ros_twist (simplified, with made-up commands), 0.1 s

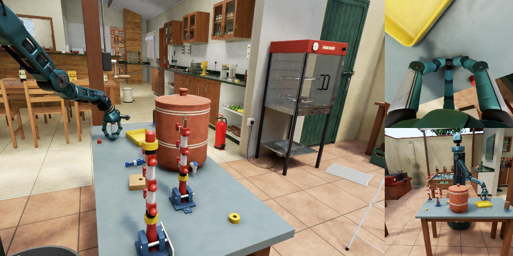R 374 433 15, 0 0 -100, -78 -62 0, 19, tips 0 -17 152, 16 9 152, -15 9 152. Base. Camera 492 -815 456, 25 92 -30, 97 -25 4

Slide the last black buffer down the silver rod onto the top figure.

twist: {linear: {x: 0.008, y: -0.007, z: 0.081}, angular: {x: 0.00, y: 0.00, z: 0.00}}
gripper: {position: 0.004}
thumb: {thumb_x: 0.000, thumb_y: 0.000, thumb_z: 0.000}
index: {index_x: 0.000, index_y: 0.000, index_z: 0.000}
middle: {middle_x: 0.000, middle_y: 0.000, middle_z: 0.000}
cmd_vel: {linear: {x: 0.000, y: 0.000}, angular: {z: 0.00}}
